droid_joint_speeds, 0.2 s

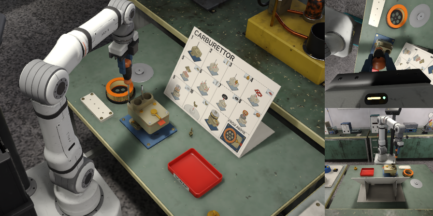R joints -28 -7 107 0 81 -88, 375 164 278, -1 -1 -100, 90 44 -1, 31. Torso joints 352. Base. Camera -184 -829 1292, 40 55 -73, 81 -58 0

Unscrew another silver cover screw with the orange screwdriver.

[0.00, -0.01, 0.01, -0.01, 0.00, -2.22, 1.00, 0.000, 0.000, 0.000, 0.00]
